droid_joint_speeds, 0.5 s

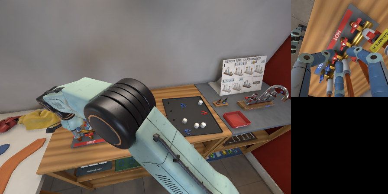R joints -50 42 72 -8 60 54, 404 468 1013, 6 0 -100, 100 -1 6, 27, tips 0 -19 146, 22 12 147, -17 10 147. Torso joints 306. Base. Head -11 45. Camera 49 194 1561, 69 -13 -71, -18 -98 0

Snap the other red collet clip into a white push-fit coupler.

[-0.01, -0.06, 0.11, -0.01, -0.05, 0.01, 0.74, 0.000, -0.023, 0.000, 0.017, 0.010, -0.002, -0.017, 0.012, -0.002, 0.000, 0.000, 0.000, 0.000, 0.00, 0.00]
